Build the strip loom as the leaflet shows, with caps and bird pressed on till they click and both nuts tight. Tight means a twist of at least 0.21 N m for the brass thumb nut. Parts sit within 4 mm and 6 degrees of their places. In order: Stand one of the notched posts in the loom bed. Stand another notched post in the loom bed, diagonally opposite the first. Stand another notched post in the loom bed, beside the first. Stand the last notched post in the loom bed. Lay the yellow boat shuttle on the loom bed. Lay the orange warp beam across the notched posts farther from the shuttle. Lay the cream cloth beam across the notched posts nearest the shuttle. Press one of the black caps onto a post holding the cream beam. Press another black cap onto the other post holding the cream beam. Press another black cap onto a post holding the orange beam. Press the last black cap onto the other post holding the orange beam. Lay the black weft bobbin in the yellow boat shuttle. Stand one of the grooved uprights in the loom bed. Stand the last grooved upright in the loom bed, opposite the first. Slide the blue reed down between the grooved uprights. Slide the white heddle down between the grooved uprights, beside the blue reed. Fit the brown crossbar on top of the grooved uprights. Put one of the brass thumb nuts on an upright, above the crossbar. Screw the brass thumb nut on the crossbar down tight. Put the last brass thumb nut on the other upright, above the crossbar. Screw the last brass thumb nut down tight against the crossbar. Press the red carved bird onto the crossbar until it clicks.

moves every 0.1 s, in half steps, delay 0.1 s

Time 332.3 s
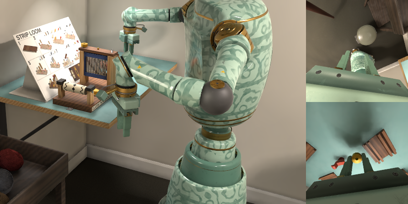C524 R477670782499600501569501428028e550608778 L486657548499600501459499591043e548606510

R487442397499452499500
R486442399500452500500
R485442397500452500500
R485442397499452499500
R485444397499452499500
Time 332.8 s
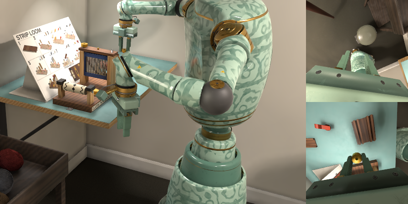C524 R473655756500600501593500464028e543600779 L486657548499600501459499591043e548606510

R486444396499452499500
R486442396497452500500
R486442399497452500500
R486442399500452500500
R486442396500452500500e427418458
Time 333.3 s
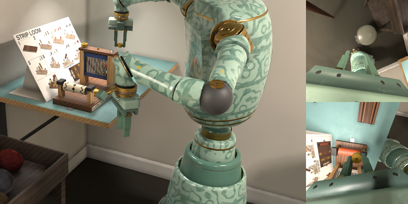C524 R469641729500600500600500506028e527582776 L486657548499600501459499591043e548606510

R486442396499452499500e429426450
R485444397497452500500e435436447
R485444397499452501500
R487448400500452500500
R488468414499460499500
